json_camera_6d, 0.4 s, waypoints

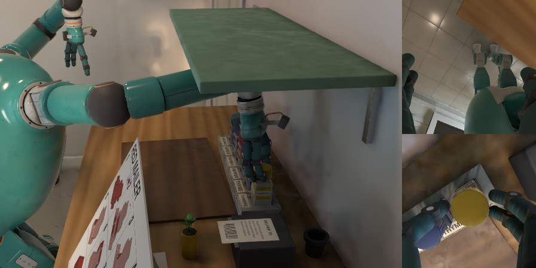R 145 84 1053, 21 93 31, -41 37 -84, 48, tips 0 -33 145, 12 32 146, -12 32 147. L -445 -243 1629, 0 92 40, 61 32 -73, 126, tips 0 75 145, 12 -74 147, -12 -74 147. Base. Camera 617, 0 -92 -40
{"right": {"position": [0.145, 0.084, 1.053], "rotation": [0.889, -0.048, -0.456, -0.409, 0.366, -0.836], "gripper": 0.048, "thumb": [0.000, -0.033, 0.145], "index": [0.012, 0.032, 0.146], "middle": [-0.012, 0.032, 0.147]}, "left": {"position": [-0.445, -0.243, 1.629], "rotation": [0.795, -0.242, 0.556, 0.606, 0.320, -0.728], "gripper": 0.126, "thumb": [0.000, 0.075, 0.145], "index": [0.012, -0.074, 0.147], "middle": [-0.012, -0.074, 0.147]}, "base": [0.000, 0.000, 0.000]}

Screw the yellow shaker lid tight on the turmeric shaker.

{"right": {"position": [0.146, 0.085, 1.053], "rotation": [0.946, 0.137, -0.294, -0.324, 0.382, -0.865], "gripper": 0.049, "thumb": [0.000, -0.033, 0.145], "index": [0.012, 0.033, 0.146], "middle": [-0.012, 0.032, 0.147]}, "left": {"position": [-0.446, -0.243, 1.629], "rotation": [0.796, -0.239, 0.556, 0.606, 0.315, -0.731], "gripper": 0.126, "thumb": [0.000, 0.075, 0.145], "index": [0.012, -0.074, 0.147], "middle": [-0.012, -0.074, 0.147]}, "base": [-0.001, 0.000, 0.000]}
